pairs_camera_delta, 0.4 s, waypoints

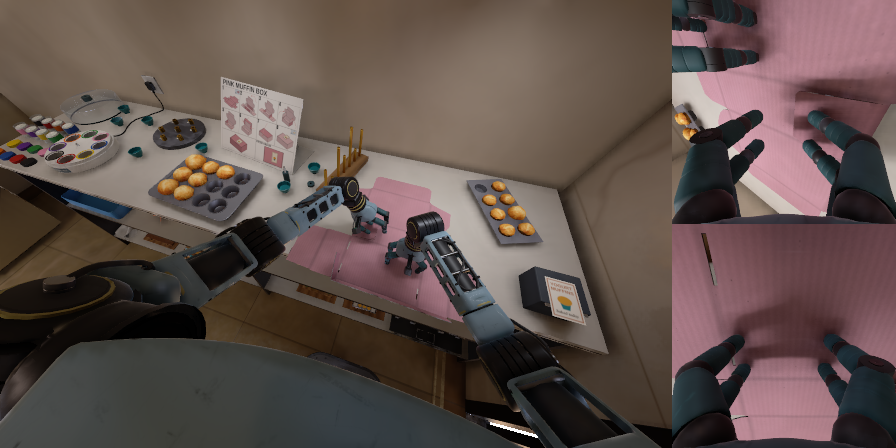R 223 123 739, 2 52 85, -95 -27 19, 82, tips 18 -49 131, 19 49 131, -19 47 131, -19 -47 132. L 143 8 785, 55 50 67, -79 6 61, 46, tips 19 32 131, 19 -30 131, -19 -30 131, -19 30 131. Base. Head 18 55. Camera 693, 0 -57 -82

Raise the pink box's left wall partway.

R: position x=+0 y=+3 z=+4 rotation rx=+0.3 ry=+0.2 rz=-0.1 grip=-3 thumb thumb_x=+0 thumb_y=+2 thumb_z=+1 index index_x=+0 index_y=-3 index_z=+1 middle middle_x=+0 middle_y=+0 middle_z=+0 ring ring_x=+0 ring_y=+0 ring_z=+0 | L: position x=-60 y=-45 z=-27 rotation rx=-0.2 ry=-0.7 rz=-1.4 grip=-7 thumb thumb_x=-1 thumb_y=-6 thumb_z=+0 index index_x=+0 index_y=+4 index_z=+0 middle middle_x=+0 middle_y=+5 middle_z=+0 ring ring_x=+0 ring_y=-4 ring_z=+0 | base forward=+0 left=+1 turn_left=+0.0
